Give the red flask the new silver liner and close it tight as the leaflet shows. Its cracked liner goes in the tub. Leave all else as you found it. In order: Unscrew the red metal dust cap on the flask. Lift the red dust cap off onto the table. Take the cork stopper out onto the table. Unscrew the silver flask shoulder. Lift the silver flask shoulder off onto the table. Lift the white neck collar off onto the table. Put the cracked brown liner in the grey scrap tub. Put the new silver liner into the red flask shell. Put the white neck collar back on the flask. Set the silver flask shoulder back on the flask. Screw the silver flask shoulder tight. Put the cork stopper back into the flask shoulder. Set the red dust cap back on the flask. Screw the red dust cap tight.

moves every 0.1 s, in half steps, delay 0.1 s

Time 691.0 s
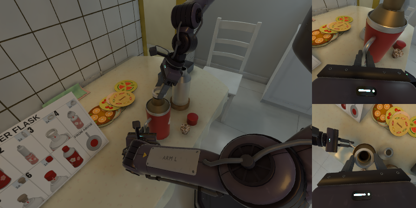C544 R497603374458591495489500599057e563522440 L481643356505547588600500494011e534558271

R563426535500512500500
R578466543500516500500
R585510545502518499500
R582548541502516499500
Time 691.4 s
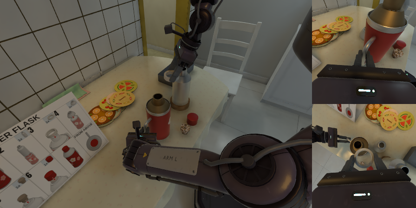C544 R512591383457590499499500600057e571516448 L481642356505547588600500494011e534558271

R572572536500516500500e548524527
R563584533500514500500
R558588530500512500500
R558590530500512500500
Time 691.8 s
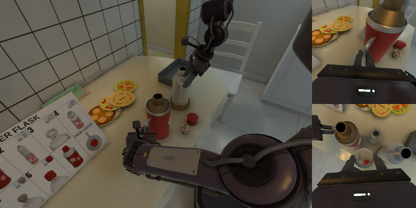C544 R526607391458590504510500599057e582521454 L481642356505547588600500494011e534558271

R557590528500512500500
R556590526498512501500
R556588526498512501500e536516508
R557588528501512502500e523518501
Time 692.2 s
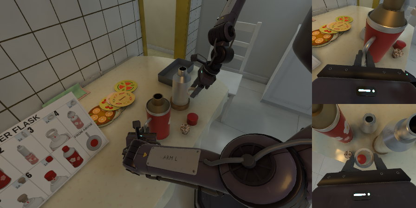C544 R538628397459591508520500598057e593528457 L481642357505547588600500494011e534558271

R555588529501512502500e515522500
R555590529499510503500e504528492
R555590527499510503500e507538489
R552588526500512500500e510548484
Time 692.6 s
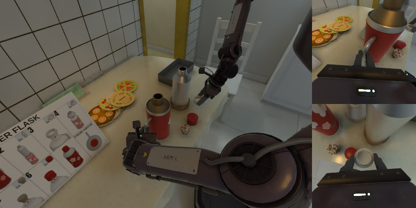C544 R550648404459590512529500596057e597533457 L481642357505547588600500494011e534558271

R544582520500510500500e509552481
R526572511e502548479
R514560504
R504542499
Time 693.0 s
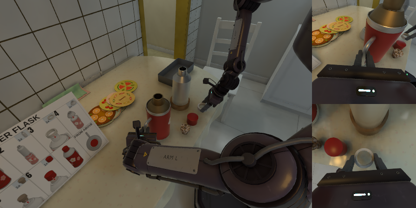C544 R558666408460591514534500594057e599543453 L481642357505548588600500494011e534558271

R501528497
hold
R504502499
hold
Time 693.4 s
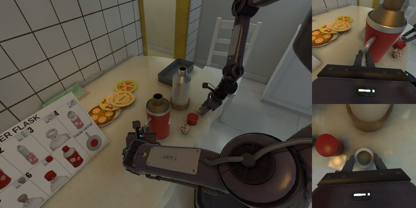C544 R558671408460591514534500594057e597548450 L481642357505547588600500494011e534558271

hold
hold
R499498498
hold
R501498496
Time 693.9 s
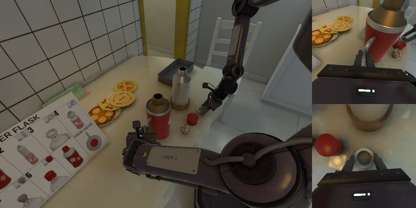C544 R558671408460591514534500594057e597548450 L481642357505547588600500494011e534558271

R501498497
hold
hold
R502498499500502500517
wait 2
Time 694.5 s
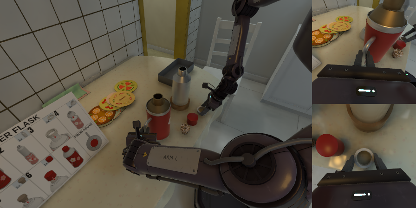C544 R558671408460591514534500594057e597548450 L481642357505547588600500494011e534558271

hold
hold
hold
hold
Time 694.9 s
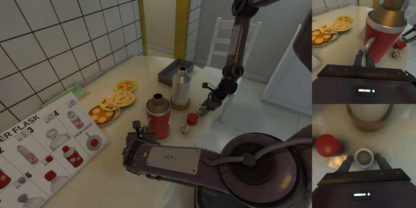C544 R558671408460591514535500594074e597548450 L481642357505547588600500494011e534558271

R505482494
R509458489501498502500
R492436480502494512500
R463422470504488526500e518490509
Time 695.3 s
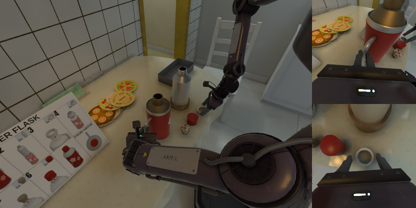C544 R559667407460590514534500594074e598546452 L481642357505547588600500494011e534558271

R442414462504484534500e520500504
R436412461504482534500e504502499
R429410459505482536500e499508496
R428412457504482539500e496514493
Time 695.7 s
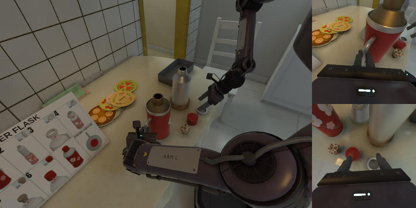C544 R548649400440579511523504597074e601544453 L481642357505547588600500494011e534557272

R430416457504482539500
R427416456506482538500
R424420452505482536500
R422424451504484534500
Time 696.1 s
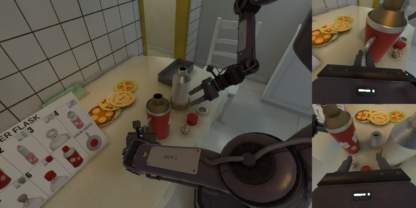C544 R532630391420560503508505600074e599547451 L481642357505547588600500494011e534558271

R421428449504484534500
R421430449504482534500
R421444454504484532500e454508474
R420464458502488527500e451508471
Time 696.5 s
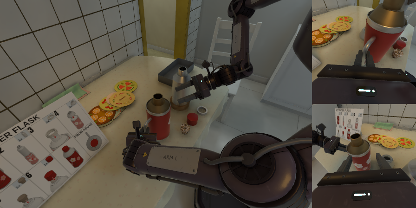C544 R515615380408538494494502600074e591549447 L481642357505547588600500494011e534558271

R428490470501492516500e458510471
R438512484
R454518493
R470514497
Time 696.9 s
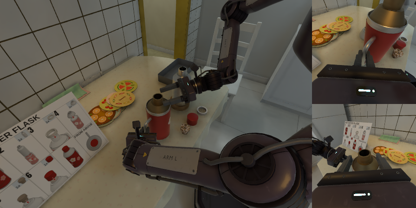C544 R498612374404526488488500599074e582552441 L481642357506547588600500494011e534558271

R485508498
hold
R502498499
hold
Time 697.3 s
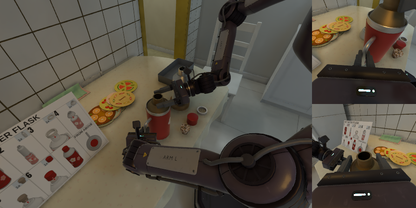C544 R493614373404526488488500599074e581552439 L481642357505547588600500494011e534558271

hold
R502498499500500500460
R502498499500500500460
R502498499500500500460
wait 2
R504500499501500502460
